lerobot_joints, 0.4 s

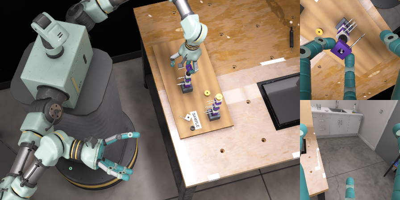R joints 32 95 17 141 -138 75 -31, 420 -373 562, 100 3 -7, 0 -94 -35, 142, tips 0 -82 147, 71 41 147, -71 41 147. L joints 117 34 -119 94 143 -90 91, 509 187 231, -7 -6 -100, -97 -23 8, 55, tips 0 62 147, 31 -18 147, -8 -5 146. Torso joints 429. Camera 583 -677 1749, -12 40 -91, 97 23 -2
{"right_j1.pos": 32.2, "right_j2.pos": 95.5, "right_j3.pos": 17.4, "right_j4.pos": 140.9, "right_j5.pos": -138.1, "right_j6.pos": 75.1, "right_j7.pos": -30.9, "right_grip.pos": 100, "right_thumb_x.pos": 0.0, "right_thumb_y.pos": -81.8, "right_thumb_z.pos": 146.7, "right_index_x.pos": 70.7, "right_index_y.pos": 40.8, "right_index_z.pos": 146.7, "right_middle_x.pos": -70.7, "right_middle_y.pos": 40.8, "right_middle_z.pos": 146.7, "left_j1.pos": 117.0, "left_j2.pos": 34.1, "left_j3.pos": -119.2, "left_j4.pos": 94.4, "left_j5.pos": 143.4, "left_j6.pos": -90.0, "left_j7.pos": 90.7, "left_grip.pos": 39, "left_thumb_x.pos": 0.0, "left_thumb_y.pos": 61.9, "left_thumb_z.pos": 146.7, "left_index_x.pos": 30.8, "left_index_y.pos": -17.8, "left_index_z.pos": 146.9, "left_middle_x.pos": -7.7, "left_middle_y.pos": -5.1, "left_middle_z.pos": 145.7, "t1.pos": 429.0}

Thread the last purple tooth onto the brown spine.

{"right_j1.pos": 32.2, "right_j2.pos": 95.4, "right_j3.pos": 17.4, "right_j4.pos": 140.9, "right_j5.pos": -138.1, "right_j6.pos": 75.1, "right_j7.pos": -30.9, "right_grip.pos": 100, "right_thumb_x.pos": 0.0, "right_thumb_y.pos": -81.8, "right_thumb_z.pos": 146.7, "right_index_x.pos": 70.7, "right_index_y.pos": 40.8, "right_index_z.pos": 146.8, "right_middle_x.pos": -70.7, "right_middle_y.pos": 40.8, "right_middle_z.pos": 146.8, "left_j1.pos": 113.5, "left_j2.pos": 34.5, "left_j3.pos": -119.4, "left_j4.pos": 95.5, "left_j5.pos": 138.8, "left_j6.pos": -86.6, "left_j7.pos": 90.5, "left_grip.pos": 28, "left_thumb_x.pos": 0.0, "left_thumb_y.pos": 61.7, "left_thumb_z.pos": 146.1, "left_index_x.pos": 25.9, "left_index_y.pos": -15.7, "left_index_z.pos": 145.9, "left_middle_x.pos": -3.7, "left_middle_y.pos": -5.5, "left_middle_z.pos": 144.3, "t1.pos": 429.0}
